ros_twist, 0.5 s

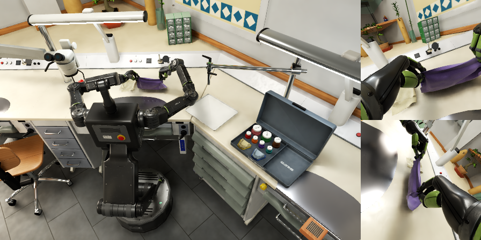R 577 -206 123, 10 15 -98, 35 92 18, 0, tips 17 56 118, 25 58 126, 5 44 120, -10 43 56, -22 42 51. L 579 3 127, 38 -42 -83, -91 -2 -41, 0, tips 19 -54 119, 30 -55 126, 5 -42 119, -10 -43 56, -22 -42 51. Base. Camera -938 -536 1235, 69 10 -71, 8 -99 -6

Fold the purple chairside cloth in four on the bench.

right_twist: {linear: {x: -0.065, y: 0.000, z: -0.060}, angular: {x: 0.09, y: 0.22, z: -0.03}}
right_gripper: {position: 0.000}
right_thumb: {thumb_x: 0.000, thumb_y: 0.000, thumb_z: 0.000}
right_index: {index_x: 0.000, index_y: 0.000, index_z: 0.000}
right_middle: {middle_x: 0.000, middle_y: 0.000, middle_z: 0.000}
right_ring: {ring_x: 0.000, ring_y: 0.000, ring_z: 0.000}
right_little: {little_x: 0.000, little_y: 0.000, little_z: 0.000}
left_twist: {linear: {x: -0.064, y: -0.001, z: -0.061}, angular: {x: 0.00, y: 0.00, z: 0.00}}
left_gripper: {position: 0.000}
left_thumb: {thumb_x: 0.000, thumb_y: 0.000, thumb_z: 0.000}
left_index: {index_x: 0.000, index_y: 0.000, index_z: 0.000}
left_middle: {middle_x: 0.000, middle_y: 0.000, middle_z: 0.000}
left_ring: {ring_x: 0.000, ring_y: 0.000, ring_z: 0.000}
left_little: {little_x: 0.000, little_y: 0.000, little_z: 0.000}
cmd_vel: {linear: {x: 0.000, y: 0.000}, angular: {z: 0.000}}
